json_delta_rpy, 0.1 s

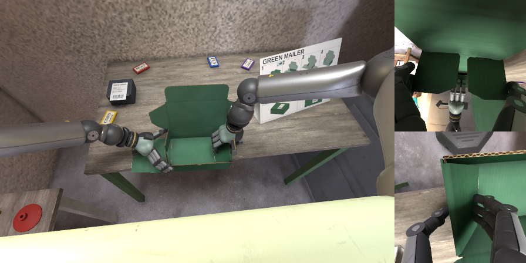R 461 -156 850, 1 10 -100, 4 99 10, 44, tips 0 -30 144, 23 33 146, 0 32 146, -23 32 146. L 465 71 852, -4 -80 -59, 100 -3 -3, 126, tips 0 96 131, 23 -87 137, 0 -90 136, -23 -94 134. Base. Head -6 58. Camera 124 -5 1538, 52 -5 -85, -10 -99 0

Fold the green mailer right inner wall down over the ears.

{"right": {"position": {"x": 0.3, "y": -1.3, "z": -1.7}, "rotation": {"roll": -1.3, "pitch": 0.2, "yaw": 0.0}, "grip": 0.31, "thumb": {"thumb_x": 0.0, "thumb_y": 1.1, "thumb_z": -0.2}, "index": {"index_x": 0.0, "index_y": -1.3, "index_z": 0.0}, "middle": {"middle_x": 0.0, "middle_y": -1.3, "middle_z": 0.0}, "ring": {"ring_x": 0.0, "ring_y": -1.3, "ring_z": 0.0}}}
